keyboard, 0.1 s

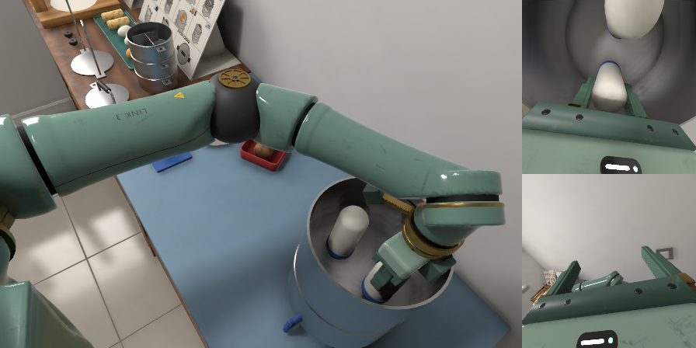R 206 62 -2, 47 7 88, 86 19 -48, 110. L 238 521 216, -1 100 0, 84 1 54, 48. Base. Camera 737, 5 79 61, 100 -6 0

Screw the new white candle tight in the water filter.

L> e12 x10
